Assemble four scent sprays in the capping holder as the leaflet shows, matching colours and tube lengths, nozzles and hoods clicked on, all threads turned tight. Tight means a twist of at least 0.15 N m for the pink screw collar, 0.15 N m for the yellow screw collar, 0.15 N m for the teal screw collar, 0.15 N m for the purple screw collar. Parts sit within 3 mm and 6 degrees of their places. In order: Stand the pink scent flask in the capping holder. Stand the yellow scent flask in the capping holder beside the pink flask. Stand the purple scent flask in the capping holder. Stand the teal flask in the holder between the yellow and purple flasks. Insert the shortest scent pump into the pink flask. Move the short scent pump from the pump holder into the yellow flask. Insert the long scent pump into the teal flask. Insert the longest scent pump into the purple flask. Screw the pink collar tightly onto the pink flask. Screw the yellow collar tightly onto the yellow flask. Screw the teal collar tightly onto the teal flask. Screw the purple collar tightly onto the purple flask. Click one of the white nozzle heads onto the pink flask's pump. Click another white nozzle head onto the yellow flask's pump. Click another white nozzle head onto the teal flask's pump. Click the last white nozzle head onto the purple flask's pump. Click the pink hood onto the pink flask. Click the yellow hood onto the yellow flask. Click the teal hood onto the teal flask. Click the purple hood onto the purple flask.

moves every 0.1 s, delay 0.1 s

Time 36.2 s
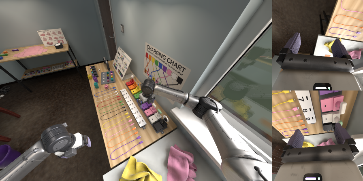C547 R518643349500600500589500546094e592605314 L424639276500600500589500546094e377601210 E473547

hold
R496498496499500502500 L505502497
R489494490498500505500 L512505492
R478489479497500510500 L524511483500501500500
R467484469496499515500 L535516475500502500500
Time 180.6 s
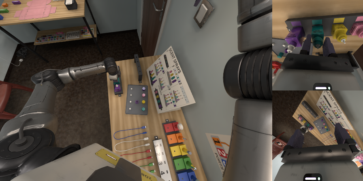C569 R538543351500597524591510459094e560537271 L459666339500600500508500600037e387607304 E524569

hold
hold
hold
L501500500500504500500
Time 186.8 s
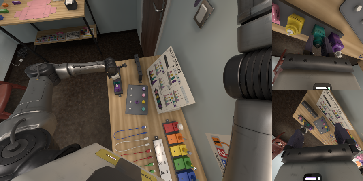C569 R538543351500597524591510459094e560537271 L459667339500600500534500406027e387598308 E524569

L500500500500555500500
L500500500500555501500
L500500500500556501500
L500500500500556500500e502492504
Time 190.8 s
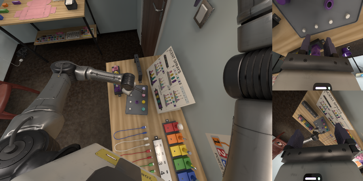C569 R538543351500597524591510459094e560537271 L489664307499600500452500412042e407603315 E524569

L531523468500463499500
L522523477500462500500e522528488
L512523487500464500500e512522488
L504519496500476500500
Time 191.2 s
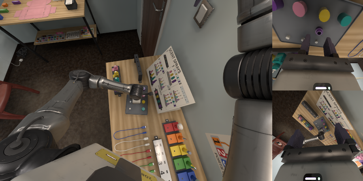C569 R538543350500597524591510459094e560537271 L500674296500600500503500400042e420617311 E524569

L500515499
L500509500
L500504500
hold
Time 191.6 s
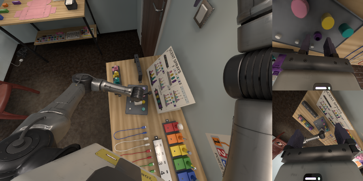C569 R538543351500597524591510459094e560537271 L501679295500600500517500402042e421621308 E524569

hold
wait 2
L500508500
L500515500
L500517499
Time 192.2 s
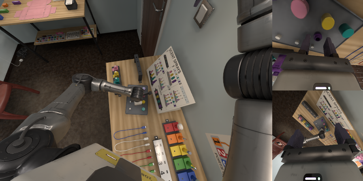C569 R538543351500597524591510459094e560537271 L501681295500600500517500401042e421622308 E524569

L500514499
L500508501
hold
hold
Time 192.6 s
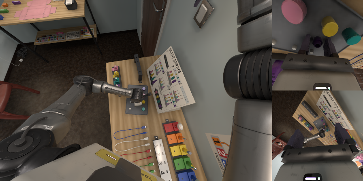C569 R538543351500597524591510459094e560537271 L501686295500600500517500401042e422624306 E524569

L500500500500499500460
L500500500500499500460
L500500500500500500460
hold
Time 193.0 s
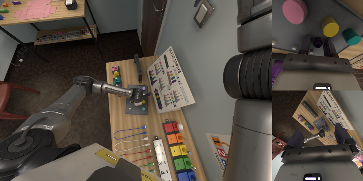C569 R538543351500597524591510459094e560537271 L501686295500600500518500402037e422624306 E524569

L500500500500500500468
hold
hold
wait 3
L500492500500497500500
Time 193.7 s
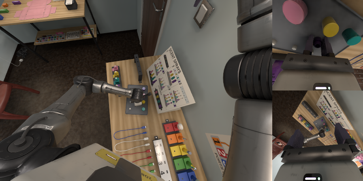C569 R538543351500597524591510459094e560537271 L501686295500600500518500402027e422624306 E524569

L499483500500492500500
L497479502500476500500
L492479506500461500500
L481476512500451500500
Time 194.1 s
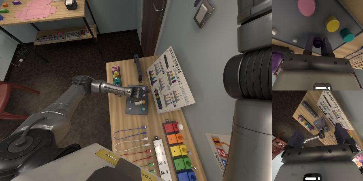C569 R538543351500597524591510459094e560537271 L500680296500600500540500408027e420624306 E524569

L471472519500449500500e468494497
L464470524500451500500
L463469526500453500500
L464470525500450500500
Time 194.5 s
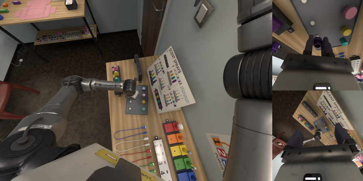C569 R538543351500597524591510459094e560537271 L488668304501600500590500456027e408622304 E524569

L465472524500447500500
L464472524500449501500
L463471525500452501500e469482495
L465474524500452500500
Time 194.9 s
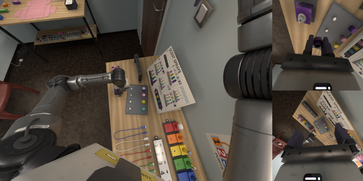C569 R538543351500597524591510459094e560537271 L475657313500600500598500519027e394617302 E524569

L470481521500450500500
L480494513500451500500
L490506507500456500500
L497513503500471500500
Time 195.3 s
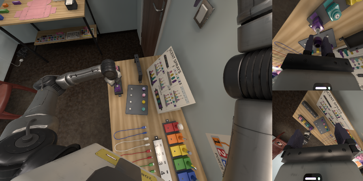C569 R538543351500597524591510459094e560537271 L463650321500600500556500583027e385613299 E524569

L499514501500488500500
L500509500
L500504499500500500500
L501501500
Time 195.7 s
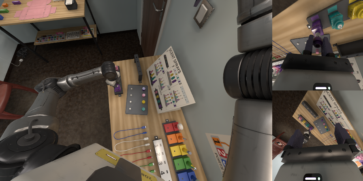C569 R538543351500597524591510459094e560537271 L462654322500600500541500591027e385616297 E524569

hold
hold
hold
L500505500
L500509500
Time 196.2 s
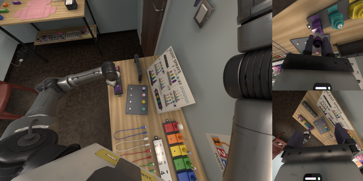C569 R538543351500597524591510459094e560537271 L462655322500600500541500591027e385616297 E524569

L500513500
L499513500
L499511500
L500508500
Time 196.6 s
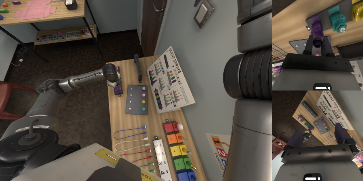C569 R538543351500597524591510459094e560537271 L462660322500600500541500591027e385617295 E524569

L501507500
L500506500
hold
hold
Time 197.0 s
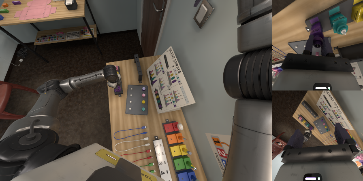C569 R538543351500597524591510459094e560537271 L462662322500600500541500591027e385618295 E524569

hold
L500501500500522500500e499492505
L500501500500545500500
L500502500500556500500
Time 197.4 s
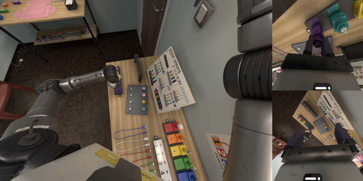C569 R538543351500597524591510459094e560537271 L462662322500600500558500582027e385617295 E524569

L501501499500556500500
L501501499501556500500
L500502499500556500500
L500502500500556500500
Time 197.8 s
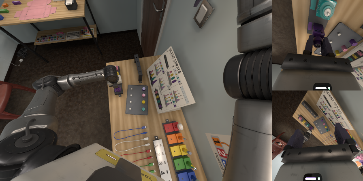C569 R538543351500597524591510459094e560537271 L462663322500600500599500515027e384613298 E524569

L501502499500556500500
L501502499500556500500e499488507
L500502499500556500500
L500502499500556500500
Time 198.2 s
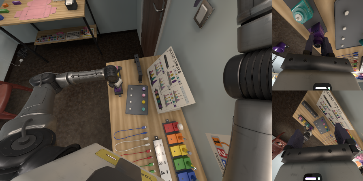C569 R538543351500597524591510459094e561537271 L462663322500600500580500440027e384608301 E524569

L501502499500556500500
L501502499500556500500
L500502499500557500500
L500502499500557500500
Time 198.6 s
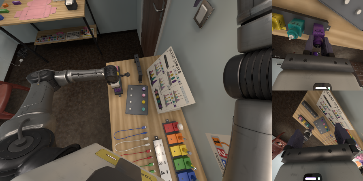C569 R538543351500597524591510459094e561537271 L462663322500600500512500401027e384605303 E524569

L500502499500556500500
L500502499500556500500
L500502499500556500500
L500502499500556500500e502490506
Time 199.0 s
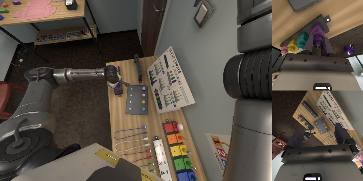C569 R538543351500597524591510459094e561537271 L462663322500600500437500423027e384602304 E524569

L500502499500556500500
L500502499500556500500
L500502499500556500500
L500502499500556500500
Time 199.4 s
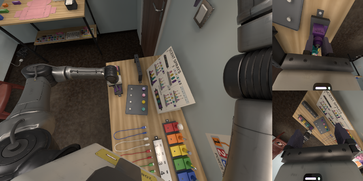C569 R538543351500597524591510459094e560537271 L462663322500600500400500491027e384598306 E524569

L500502499500556500500
L500502499500556500500
L500502499500557500500
L500502499500556500500
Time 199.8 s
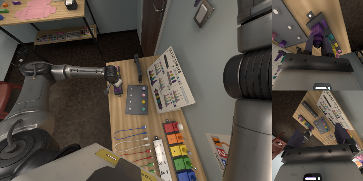C569 R538543351500597524591510459094e560537271 L462663322500600500424500566027e385595308 E524569

L500502499500552500510
L500502499500534500500
L500501499500514500500
hold
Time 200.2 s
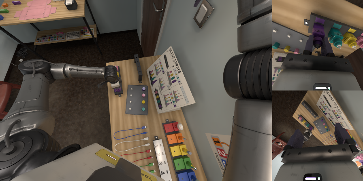C569 R538543351500597524591510459094e560537271 L462663322500600500473500596027e385593309 E524569

hold
hold
L500500500500496500500
L500500500500477500500
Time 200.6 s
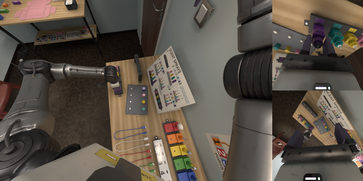C569 R538543351500597524591510459094e560537271 L462663322500600500475500597037e385593309 E524569

L500500500500456500500e500503499
L500500500500445500500
L501500500500443500500
L500500500500443500500
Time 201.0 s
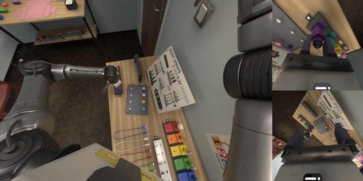C569 R538543351500597524591510459094e560537271 L462663322500600500424500565037e385594308 E524569

L500500500500442500500
L500500500500442500500
L500500500500443500500
L500500500500443500500e499505497
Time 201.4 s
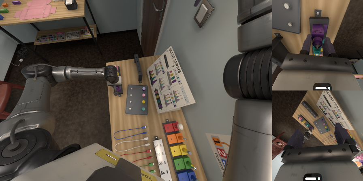C569 R538543351500597524591510459094e560537271 L462663322500600500401500488037e384598306 E524569

L500500500500442500500
L500500500500443500500
L500500500500443500500
L500500500500442500500
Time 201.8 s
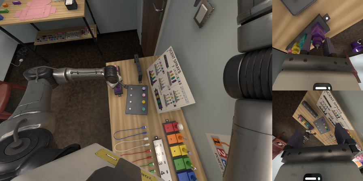C569 R538543351500597524591510459094e560537271 L462663322500600500441500419037e384601305 E524569

L500500500500442500500
L500500500500443500500
L500500500500443500500e500506497
L500500500500442500500
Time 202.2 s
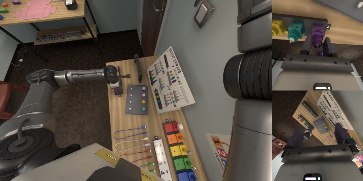C569 R538543351500597524591510459094e560537271 L462663322500600500519500402037e383604303 E524569

L500500500500442500500
L500500500500443500500
L500500500500443500500
L500500500500443500500
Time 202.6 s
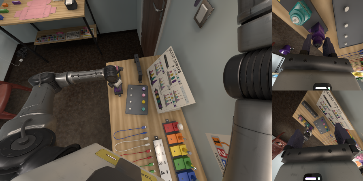C569 R538543351500597524591510459094e560537271 L462663322500600500585500447037e383608301 E524569

L500500500500442500500
L500500500500442500500e501508495
L500500500500443500500
L500500500500443500500
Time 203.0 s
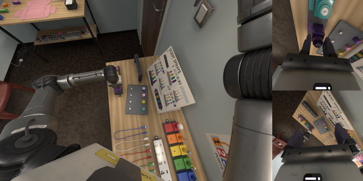C569 R538543351500597524591510459094e560537271 L462663322500600500599500517037e384612299 E524569

L501500500500443500500
L500500499500442500500
L500501500500446500500
L500501500500465500500
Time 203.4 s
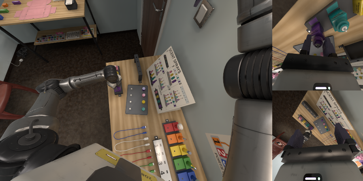C569 R538543351500597524591510459094e560537271 L462663322500600500546500589037e385617295 E524569

L500500500e500500500
hold
hold
L500500500500500500463
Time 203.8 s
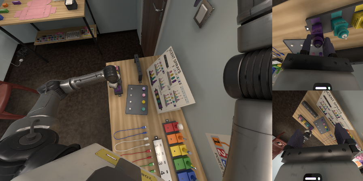C569 R538543351500597524591510459094e560537271 L462663322500600500527500596037e385619294 E524569

hold
hold
hold
hold
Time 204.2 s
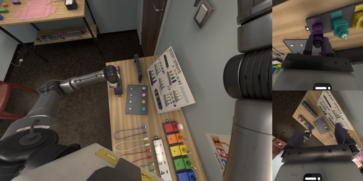C569 R538543351500597524591510459094e560537271 L462663322500600500527500596027e385619295 E524569

hold
L500500500500504500500
L500500500500522500500
L500500500500542500500
L500500500500552500500
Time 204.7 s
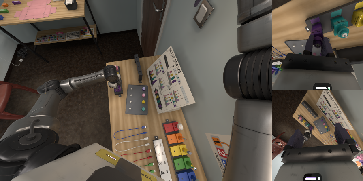C569 R538543351500597524591510459094e560537271 L462663322500600500538500592027e385618295 E524569

L500500500500554500500
L500500500500555500500
L500500500500555499500
L500500500500555499500e497487507
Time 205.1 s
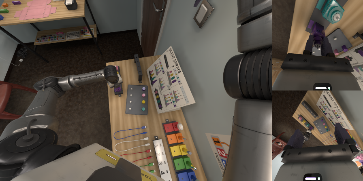C569 R538543351500597524591510459094e560537271 L462663322500600500587500549027e384614298 E524569

L501500500500555500500
L501501500500555500500
L501500500500554500500
L500500499500554499500
